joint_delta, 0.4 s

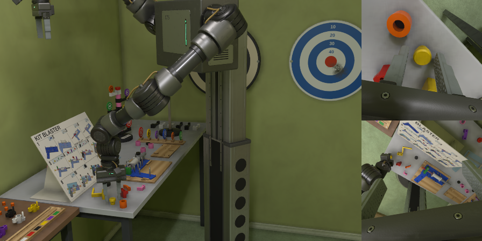R joints 134 13 -132 75 -75 48 142, 590 -227 642, 0 0 -100, 0 -100 0, 110. L joints 52 -3 -101 47 -57 -22 30, 458 34 30, 0 0 -100, 95 -30 0, 37. Torso joints 932. Base. Camera 992 1447 716, -50 -83 -25, -85 52 -3

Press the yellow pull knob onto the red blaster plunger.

L495493495480511506488500 B500500500
